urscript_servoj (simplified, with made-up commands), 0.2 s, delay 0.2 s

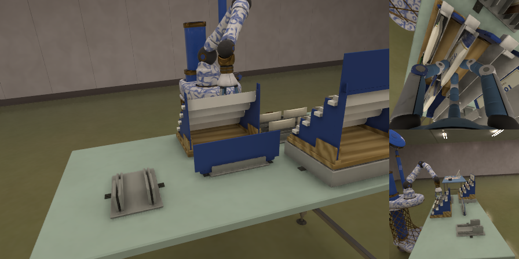R joints -42 39 -61 119 49 48 -46, 466 -45 145, 6 0 -100, 100 -4 6, 24, tips 0 -20 147, 17 10 147, -17 11 147. Torso joints 521. Base. Camera 1552 -500 492, -90 24 -36, 28 96 -7
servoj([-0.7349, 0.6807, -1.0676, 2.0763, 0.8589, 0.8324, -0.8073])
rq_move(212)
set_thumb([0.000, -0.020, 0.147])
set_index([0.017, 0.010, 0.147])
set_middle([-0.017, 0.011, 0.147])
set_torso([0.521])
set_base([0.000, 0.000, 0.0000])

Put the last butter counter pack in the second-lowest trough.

rq_move(193)
set_thumb([0.000, -0.027, 0.146])
set_index([0.022, 0.013, 0.147])
set_middle([-0.022, 0.013, 0.147])
